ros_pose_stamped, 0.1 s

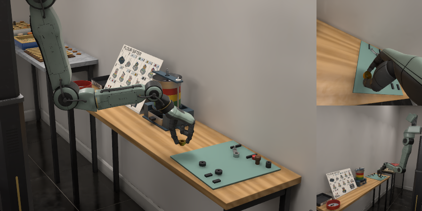R 556 -230 80, 0 0 -100, 92 -40 0, 14, tips 19 33 148, 20 77 150, 9 54 76, -14 51 68. Base. Camera -581 -1855 966, 50 79 -35, 85 -53 0
pose: {position: {x: 0.5563, y: -0.2300, z: 0.0796}, orientation: {x: 0.838, y: 0.546, z: 0.000, w: 0.001}}
gripper: {position: 0.0140}
thumb: {thumb_x: 0.0190, thumb_y: 0.0326, thumb_z: 0.1482}
index: {index_x: 0.0205, index_y: 0.0774, index_z: 0.1501}
middle: {middle_x: 0.0085, middle_y: 0.0539, middle_z: 0.0762}
ring: {ring_x: -0.0137, ring_y: 0.0505, ring_z: 0.0682}
base: {forward: 0.0000, left: 0.0000, turn_left: 0.000}

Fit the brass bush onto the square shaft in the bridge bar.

pose: {position: {x: 0.5661, y: -0.1842, z: 0.1175}, orientation: {x: 0.837, y: 0.547, z: 0.000, w: 0.000}}
gripper: {position: 0.0000}
thumb: {thumb_x: 0.0202, thumb_y: 0.0444, thumb_z: 0.1457}
index: {index_x: 0.0224, index_y: 0.0662, index_z: 0.1473}
middle: {middle_x: 0.0085, middle_y: 0.0541, middle_z: 0.0760}
ring: {ring_x: -0.0137, ring_y: 0.0513, ring_z: 0.0675}
base: {forward: 0.0002, left: 0.0000, turn_left: 0.000}
